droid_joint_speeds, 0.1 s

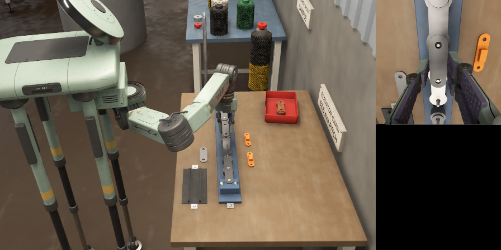R joints 69 107 -74 124 -67 93 -24, 599 -20 74, 0 0 -100, 99 -15 0, 28. Torso joints 606. Base. Camera 336 -1332 1069, 7 80 -59, 99 -12 -5

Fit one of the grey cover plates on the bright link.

[-0.01, -0.04, -0.07, 0.04, -0.07, -0.05, 0.03, 1.00, 0.000, 0.000, 0.000, 0.00]
